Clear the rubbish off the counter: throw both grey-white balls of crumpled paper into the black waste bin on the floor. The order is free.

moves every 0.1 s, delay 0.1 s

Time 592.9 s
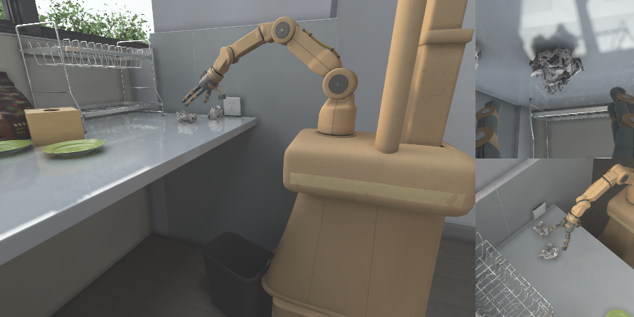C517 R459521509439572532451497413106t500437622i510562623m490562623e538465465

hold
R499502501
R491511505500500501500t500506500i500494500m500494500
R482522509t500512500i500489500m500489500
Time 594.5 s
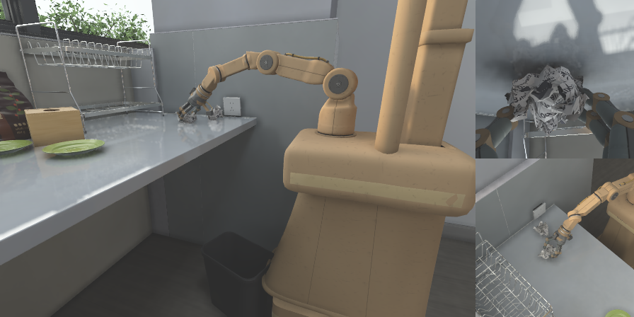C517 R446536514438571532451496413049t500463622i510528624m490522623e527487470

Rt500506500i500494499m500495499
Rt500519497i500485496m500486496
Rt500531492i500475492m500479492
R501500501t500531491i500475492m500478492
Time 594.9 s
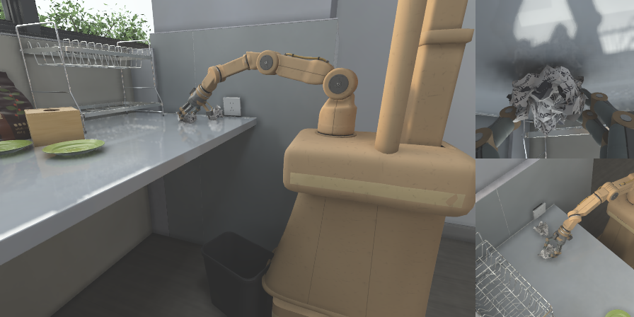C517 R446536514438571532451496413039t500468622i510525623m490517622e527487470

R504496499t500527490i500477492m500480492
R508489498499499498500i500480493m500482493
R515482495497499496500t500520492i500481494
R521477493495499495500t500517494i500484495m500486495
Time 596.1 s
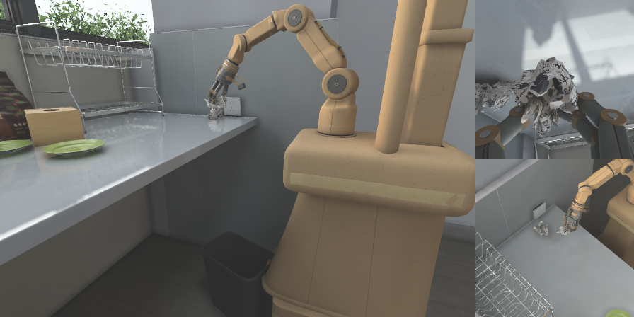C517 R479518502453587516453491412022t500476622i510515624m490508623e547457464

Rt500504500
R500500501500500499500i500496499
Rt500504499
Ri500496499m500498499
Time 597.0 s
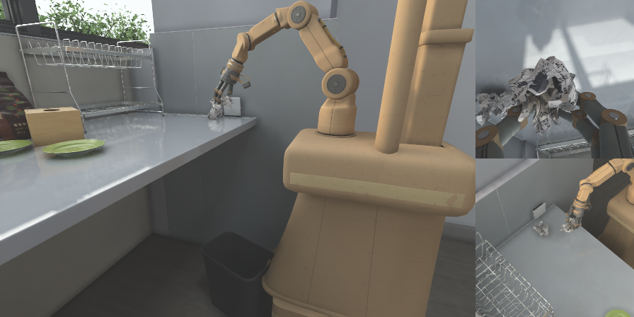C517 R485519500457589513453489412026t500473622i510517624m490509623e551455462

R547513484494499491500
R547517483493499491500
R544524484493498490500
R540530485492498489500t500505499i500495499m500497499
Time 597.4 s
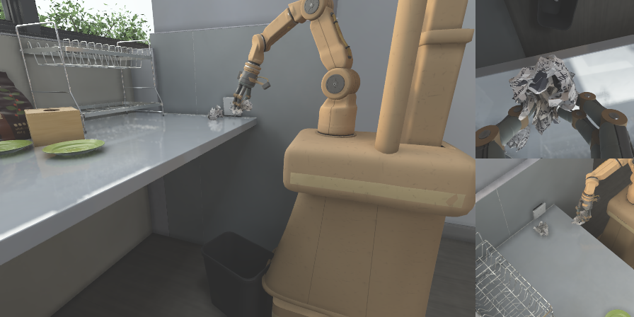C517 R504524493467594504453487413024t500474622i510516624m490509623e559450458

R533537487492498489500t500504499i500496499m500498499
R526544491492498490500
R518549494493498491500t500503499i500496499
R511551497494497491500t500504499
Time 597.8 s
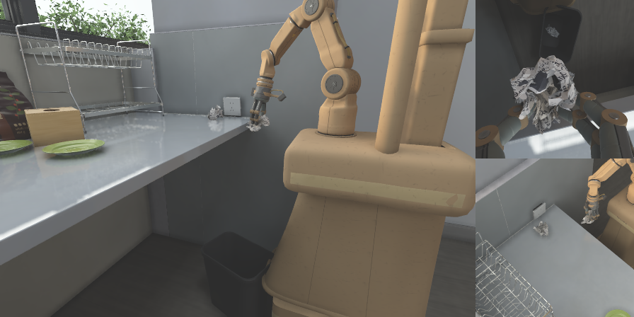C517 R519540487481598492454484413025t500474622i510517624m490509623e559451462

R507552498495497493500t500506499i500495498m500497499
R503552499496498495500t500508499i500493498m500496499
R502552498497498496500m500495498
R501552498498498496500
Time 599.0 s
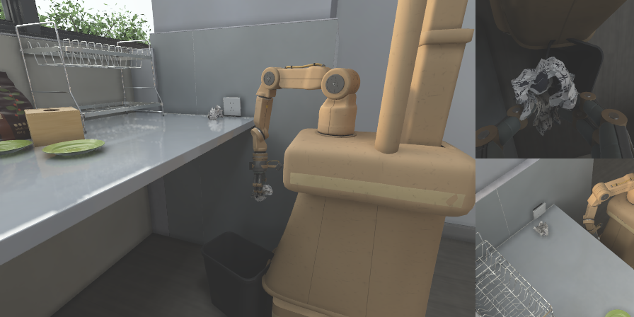C517 R522609480502598481460483410026t500473622i510517624m490509623e532502481

R477543484506494502500m500495499
R471539483508493503500
R470532483509493505500t500505499i500495498m500497499
R472524485508494506500i500496499
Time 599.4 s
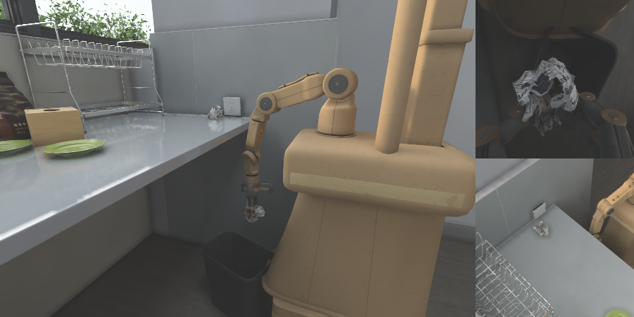C517 R513628473502600491468492405024t500474622i510516624m490509623e528522470

R478516488506496505500t500504499m500498499
R484510491504497504500t500504499i500496499m500498499
R491505496502498503500t500503499i500496499
R497502499
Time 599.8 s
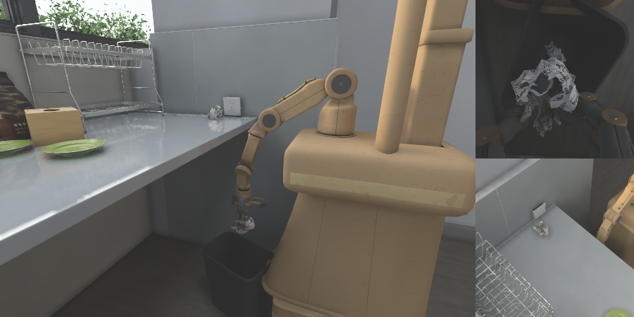C517 R504636468497600500476500403025t500474622i510517624m490509624e529532459

R499500500500500501500
Rt500506499i500495498m500497499
Rt500508499i500494498m500496498
Ri500493498
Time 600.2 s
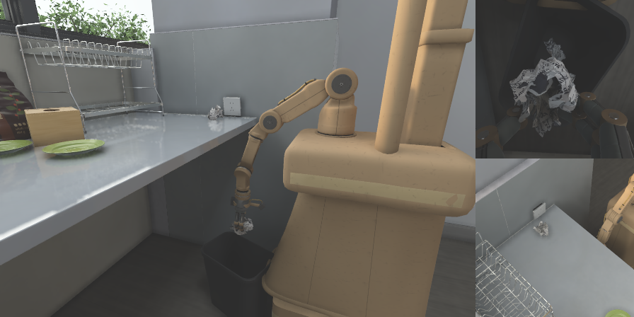C517 R503637467495600501476500403026t500473622i510516624m490509623e529532459

R500500501i500494498
Rt500506499m500497499
Rt500504500i500497500m500499501
R501499502t500490504i500513504m500517505
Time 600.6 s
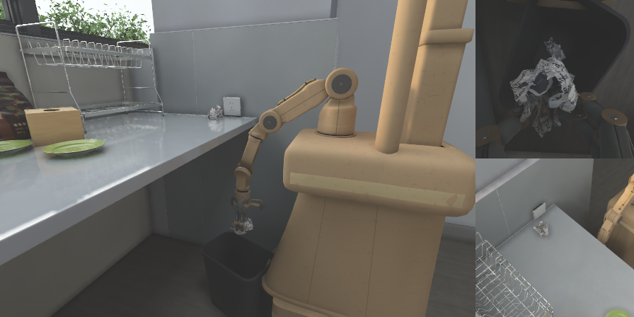C517 R503637467495600501476500403024t500474622i510516624m490509623e529532459

R503497504499501499500t500471503i500533503m500539504
R507495506498502498500t500465499i500540499m500545500
R512491509497503497500t500472496i500533496m500538496
R518486514495504496500i500521495m500524494
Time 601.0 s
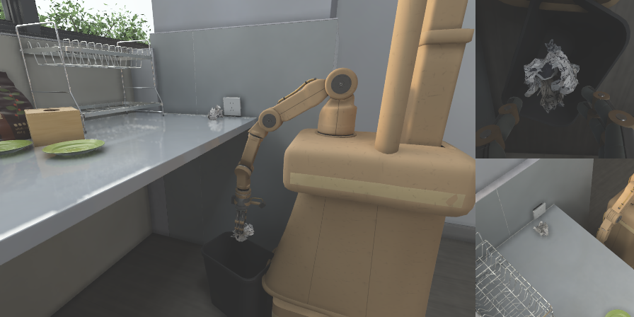C517 R504635469496600500475499403075t500451627i510542628m490539629e528531461

R524479518493505495500m500512496
R529471521492507496500
R530464522493508497500
R527458521494507498500
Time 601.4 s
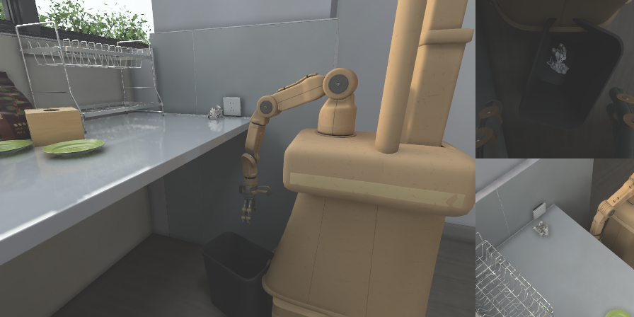C517 R514626476501600490467491406106t500437622i510562623m490561623e529520472

R521454520495506499500m500501500
R515451518497506500500
R509449516499505501500
R505448514500504501500
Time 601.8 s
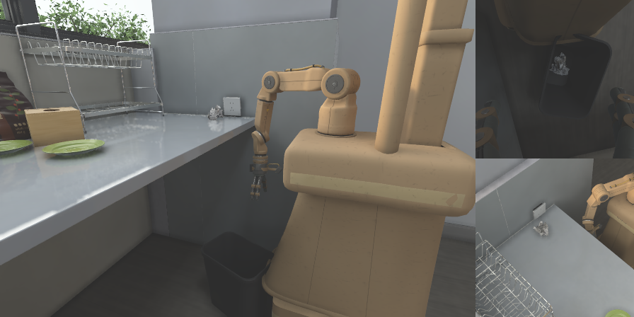C517 R523607484500599483458485411106t500436622i510562623m490563623e534500483

R503448513500504502500
R501448512501504502500
R500447511502503503500
R499447510502503503500
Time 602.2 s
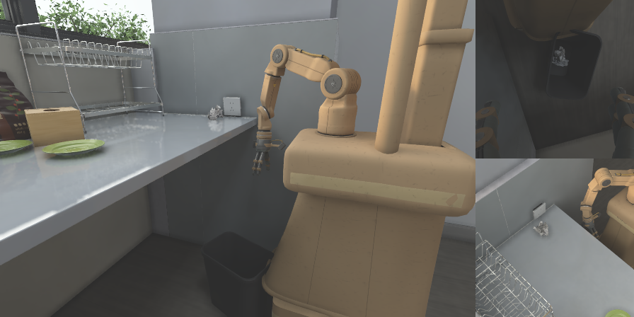C517 R525584490495599484453484413106t500436622i510562623m490563623e541479483

R499447510503504503500
R498447511504505504500
R496447511504505505500
R493447511505505505500
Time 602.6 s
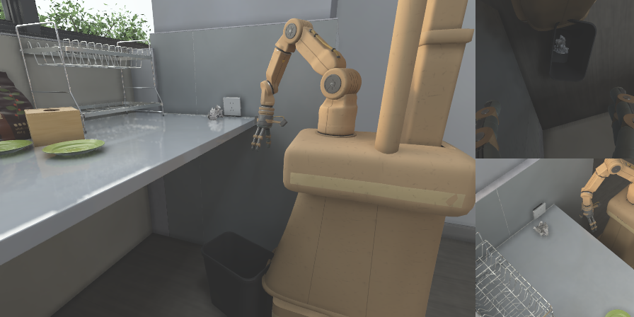C517 R524560494488599490448485416106t500436622i510562623m490563623e551462475

R489449513506506505500
R483452517508508505500
R476456520509509505500
R468462522509509506500
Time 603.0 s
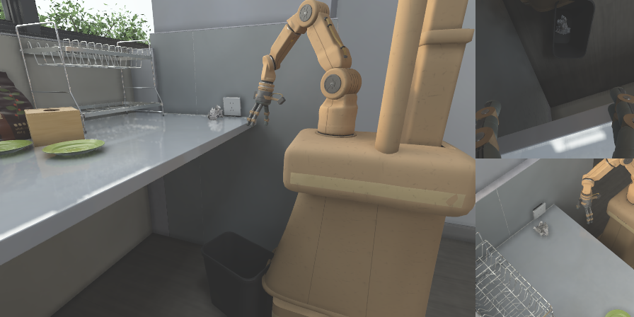C517 R520538500480598501441489420106t500436622i510562623m490563623e558453465

R462468524509510507500
R459474525510511507500
R457478526511511507500
R455482527511511508500
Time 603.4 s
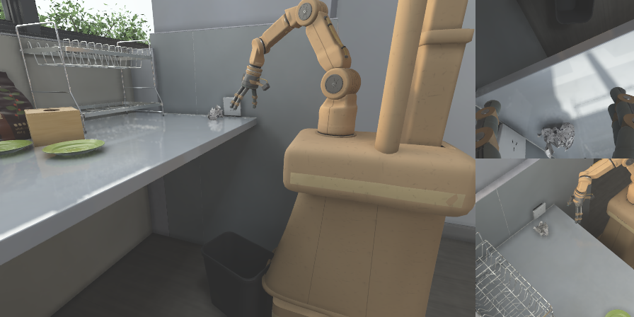C517 R505524510474595517431494428106t500436622i510562623m490563623e555453464

R457487527511511508500
R464493525511511507500
R471497522509510506500
R478500518507508506500
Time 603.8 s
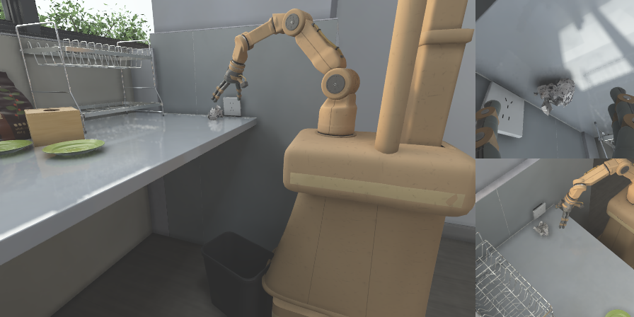C517 R488518522469588536420497440106t500436622i510562623m490563623e546460468

R484502514506506504500
R490502510505504503500
R494501506503503502500
hold
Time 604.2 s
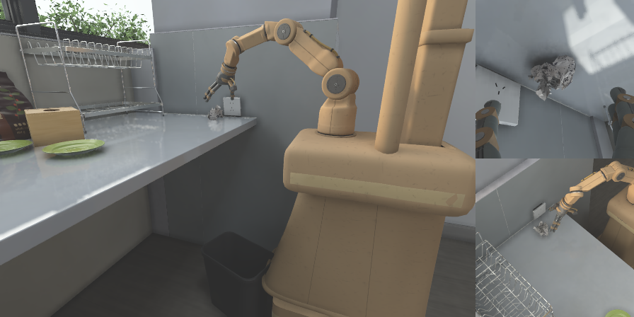C517 R481519528469583547415498447106t500436622i510562623m490563623e541465470

hold
R500500501
hold
R498506504500501500500t500505500i500495500m500495500
R493518511501504501500t500510500i500490500m500490500
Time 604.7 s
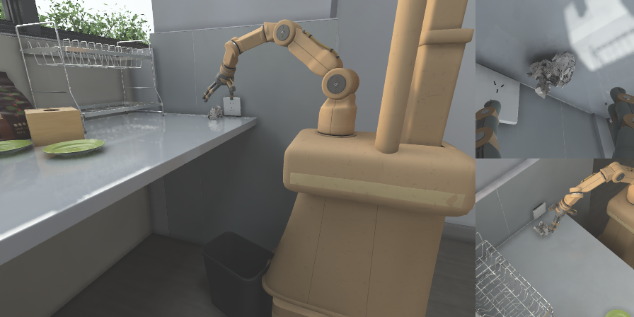C517 R480519528469582548414497448106t500436622i510562623m490563623e540466470

R490527517502506502500t500512500i500488500m500488500
R489529518502506502500t500511500i500489500m500489500
R491525515502504502500t500508500i500489500m500489500
R494519512501503501500t500506500i500488500m500489500
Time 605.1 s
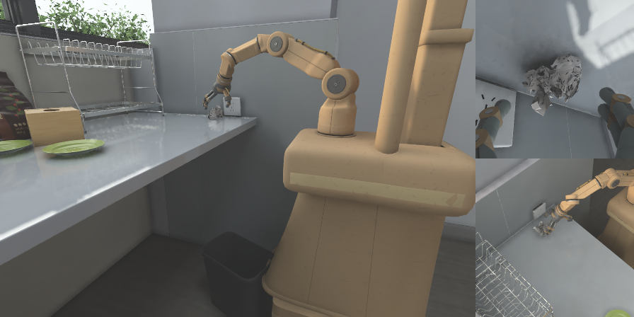C517 R476529534471580552411497455088t500448623i510550623m490551623e535475473

R496513509t500505500i500489500m500489500
R497509506t500505500i500489500m500489500
R498505503t500507500i500488500m500489500
R499503502t500508500i500488500m500488500
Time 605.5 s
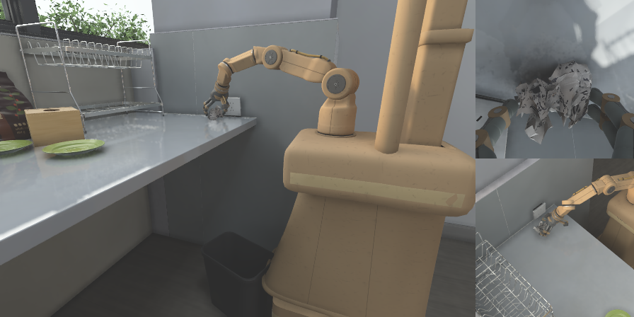C517 R474535538472580553410497457068t500455623i510538623m490538623e533483476

R499502502t500509500i500488500m500488500
Rt500509500i500488500m500488500
R500501501t500510500i500488500m500493500
R500501501t500506500i500494500m500494500
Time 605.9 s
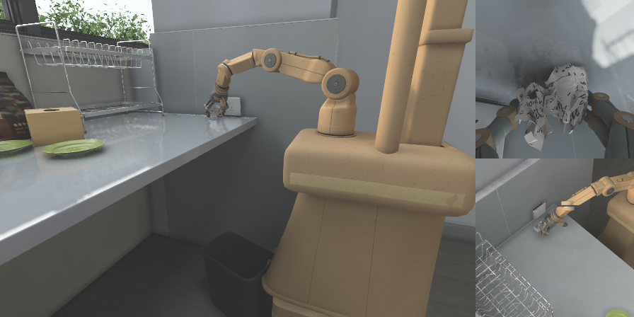C517 R474536539472580553410497457051t500462623i510528624m490525624e532485476

Rt500502499i500496499m500496499
Rt500514497i500487496m500487496
Rt500526494i500478493m500480493
Rt500531491i500475491m500477491
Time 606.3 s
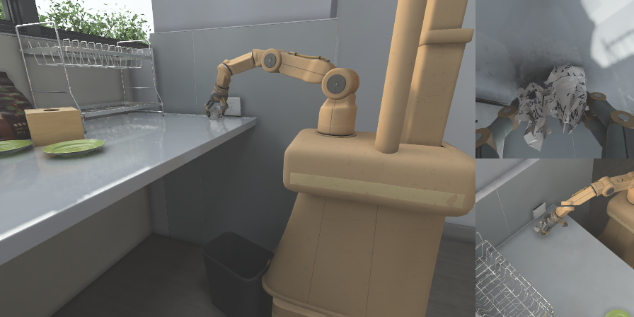C517 R474536539472580553410496457046t500464622i510525624m490522623e532485477

Rt500528491i500477492m500479492
R502496499t500525491i500479493m500480493
R505491496499499500500i500481493
R510486493497498499500t500518493i500483494
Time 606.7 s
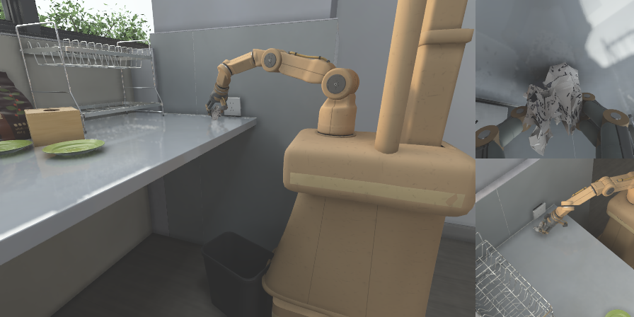C517 R474536539472580553410497457017t500480619i510513621m490510620e532484476

R514481490496498498500t500516495i500485495m500486495
R519477487495498497500t500511497i500488497m500489497
R525476485493498496500t500507499i500491498m500492498
R530479483492497495500t500505499i500493498m500494498
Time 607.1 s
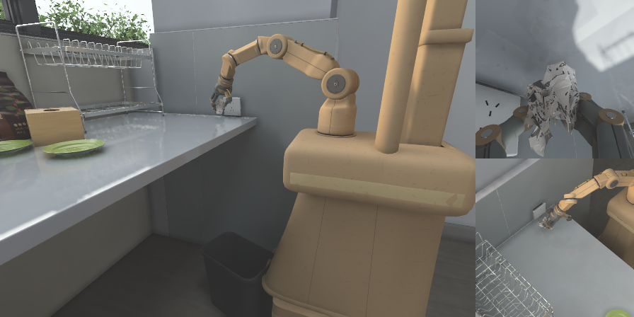C517 R480528534472583548411496454015t500481620i510511622m490508621e537473474

R533484482492497495500t500504500i500494498m500495499
R531490484493498495500t500503500i500495499m500496500
R526495487495499496500t500503500i500496499m500497500
R516499492496499497500t500503499i500496499m500497499
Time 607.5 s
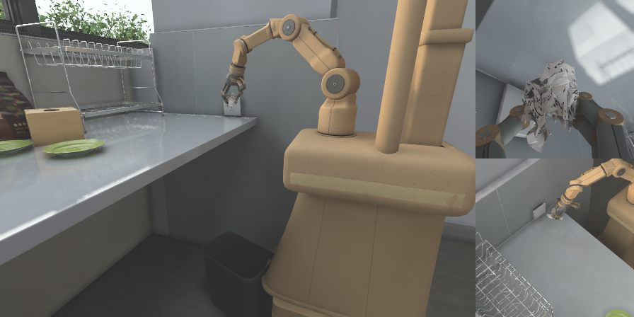C517 R493520526476589538413497451022t500475622i510513624m490510623e546461470

R507500497
Rt500504499
Rt500504500i500496499m500497499
Rm500498499
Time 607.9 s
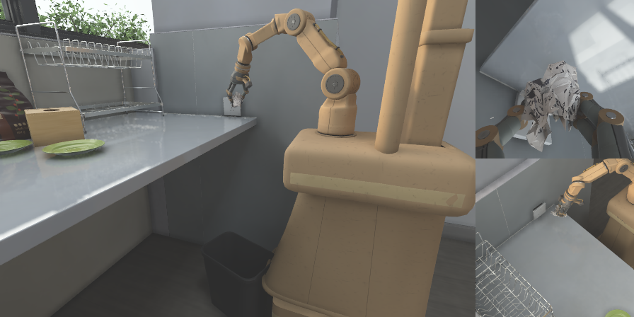C517 R497520524477591535413497450025t500473622i510514624m490510624e549459469

Rt500504499
Rt500504499
R500501502
hold
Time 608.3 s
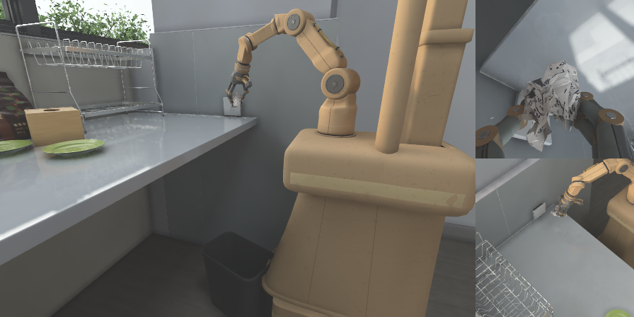C517 R497520524478591535413497451026t500473623i510515624m490511624e548459469

Rm500497499
Rt500505499
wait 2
R511500494498499499500
R524502488496498497500
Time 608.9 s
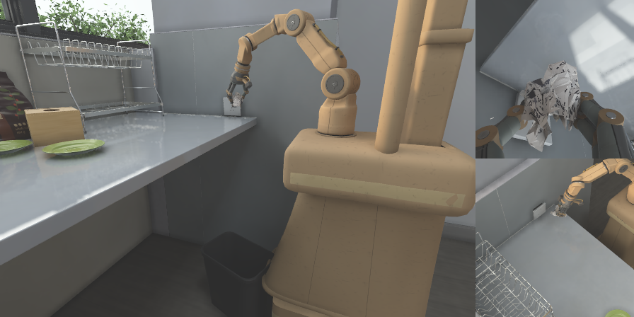C517 R497520524478591535413497451026t500473622i510515624m490511624e548459469

R535507483493498495500
R540514480491497493500
R540521479491497493500
R538528479490497493500
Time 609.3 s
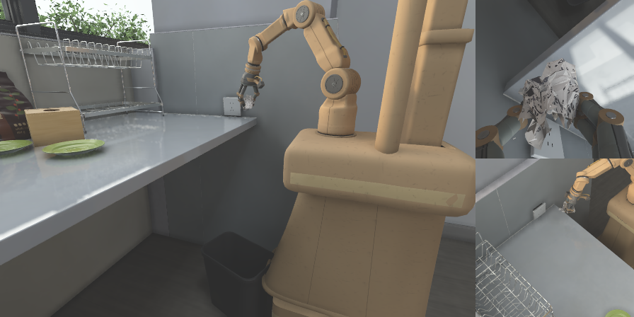C517 R511523517482595526415498448026t500473622i510515624m490511624e556454465

R533535480490496493500
R527540481490495493500
R519544483490495493500
R513547486491495494500
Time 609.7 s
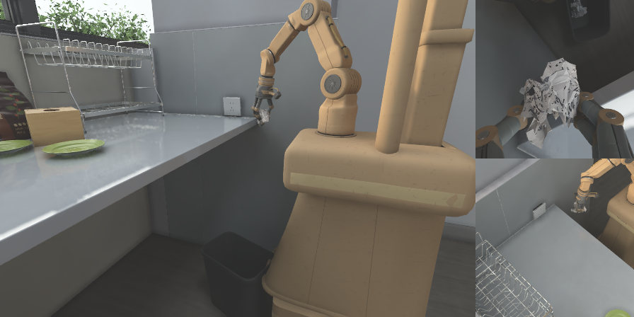C517 R525538508490599511418498443026t500473622i510515624m490511624e558453466

R508550488492495495500
R504551489493495496500
R501550489494494497500
R500550489495494497500
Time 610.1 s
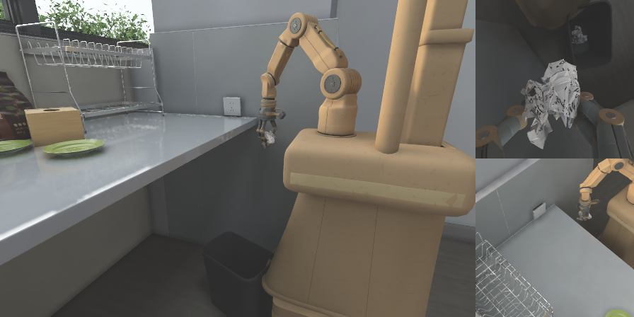C517 R529560501497600499422497437026t500473622i510515624m490511624e551462475

R499550489495495497500
R498550488496495498500
R498550487496494499500
R497549487497494499500
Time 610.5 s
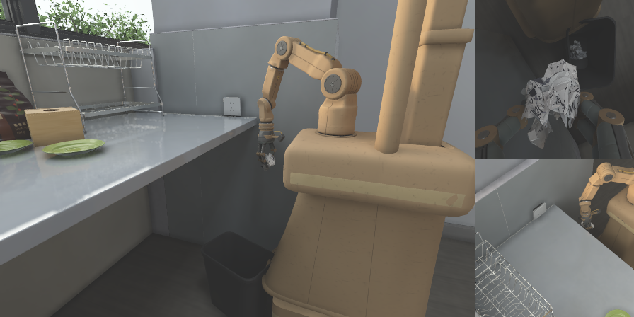C517 R529582496502600491428495431026t500473622i510515624m490511624e543478483

R495549486498494499500
R494548484499494499500
R491547483500493499500
R486546481501492500500
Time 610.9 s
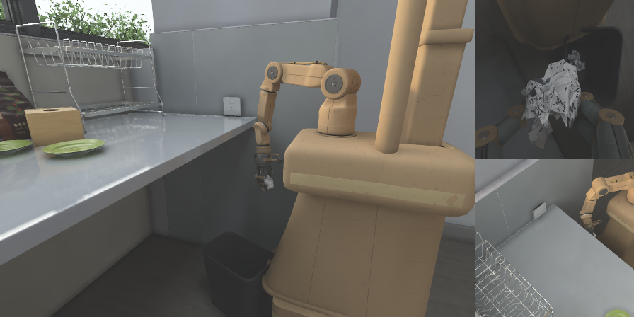C517 R527604489505599488435494424026t500473622i510515624m490511624e536497484

R481543480502491501500
R476539479503490502500
R471535477505489504500
R468531476506489506500
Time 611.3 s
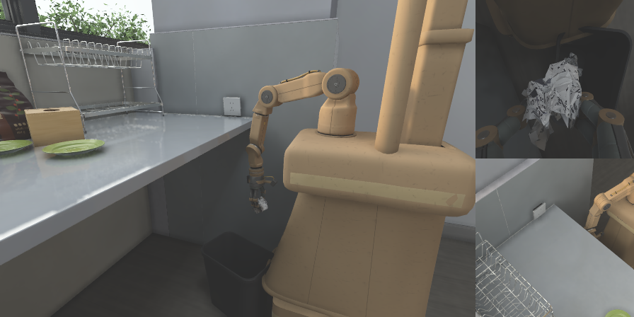C517 R519623481507599492446497416026t500473622i510515624m490511624e530516475

R469524477506490507500
R472518480505492507500
R478513485504494506500
R485509489503495505500
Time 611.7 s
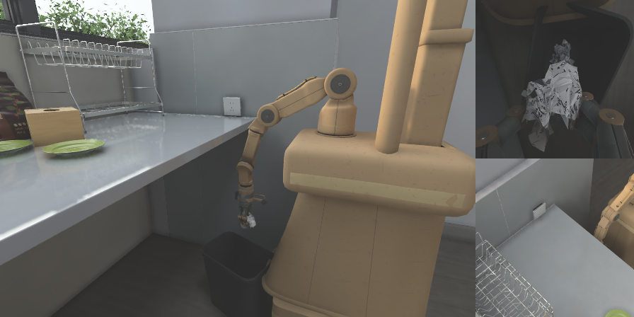C517 R507634471500600501459501409026t500473622i510515624m490511624e528529462

R491504495
hold
hold
hold
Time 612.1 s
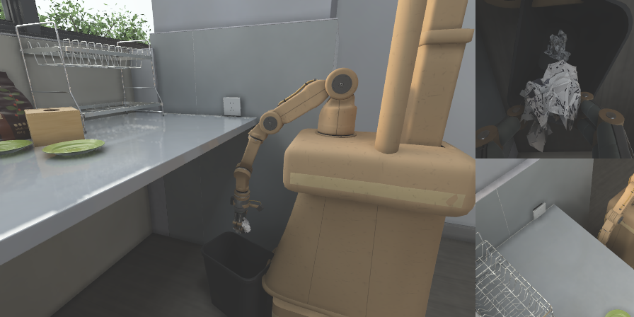C517 R502637468495600504463502407026t500473622i510515624m490511624e529533458

R500500500
hold
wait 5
R500499500
R501498499500499499500t500497502i500504501m500506502
